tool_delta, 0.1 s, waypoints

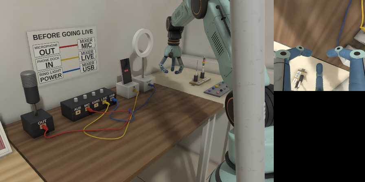R 186 347 1116, 0 100 0, -70 0 71, 40, tips 0 -28 133, 24 14 132, -24 14 133. Base. Camera 493, 0 38 93, 100 0 0

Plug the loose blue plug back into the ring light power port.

R500495497501500500501t500501500i500500500m500500500 B501499500
